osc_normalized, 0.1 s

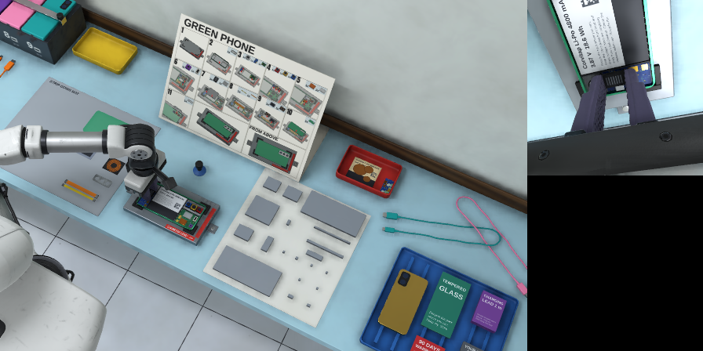R 632 13 35, 0 -1 -100, -100 -1 0, 21. Base. Camera -40 -593 1627, 46 21 -86, 47 -88 4

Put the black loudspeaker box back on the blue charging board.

[-0.002, -0.001, -0.008, 0.000, 0.000, 0.000, 0.67, 0.000, 0.000, 0.000]
